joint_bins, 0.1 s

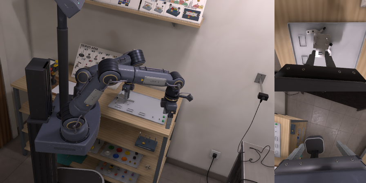R joints -16 30 -7 72 -16 82 13, 528 -190 359, 0 0 -100, 0 -100 0, 110. L joints -10 63 -75 111 70 48 60, 342 434 63, 0 0 -100, 44 90 0, 31. Torso joints 585. Base. Camera 272 -1218 1136, 7 85 -52, 99 -1 13

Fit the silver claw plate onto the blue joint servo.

128 128 128 128 128 128 128 255 136 119 125 133 125 127 104 47 128 128 128 128
